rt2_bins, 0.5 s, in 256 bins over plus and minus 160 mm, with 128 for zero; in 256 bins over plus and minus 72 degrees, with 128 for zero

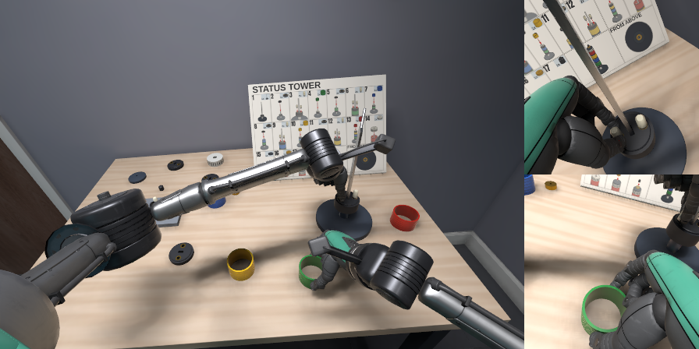R 457 69 793, -9 40 -91, 97 24 1, 37, tips 15 10 125, 15 80 125, 7 44 74, -10 40 66, -21 39 59. L 630 49 859, 10 -28 -96, -95 -30 -1, 1, tips 16 -36 124, 16 -57 126, 6 -45 63, -10 -43 56, -22 -41 51. Base. Head 22 28. Camera 160 34 1263, 72 33 -61, 37 -93 -7

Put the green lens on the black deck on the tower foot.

0 128 128 128 128 128 128 198 129 133 127 129 125 127 128 129 124 128 128 124 129 128 126 128 128 133 128 128 128 232 128 134 128 127 122 127 128 128 130 128 129 130 128 128 130 128 128 128 128 128
